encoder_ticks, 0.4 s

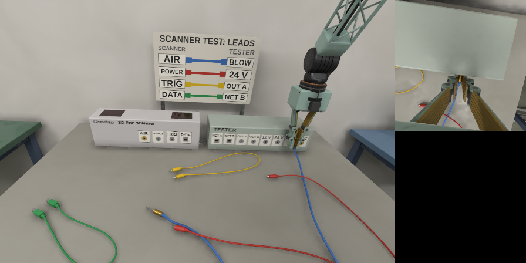R joints 96 47 102 0 33 -5, -49 -779 70, 0 2 -100, -100 0 0, 12. Torso joints 145. Camera 411 -67 507, -5 -87 -49, -100 3 5
3137,2581,3204,2043,2418,1987,12,145

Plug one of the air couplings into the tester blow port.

3136,2586,3187,2045,2417,1985,0,145
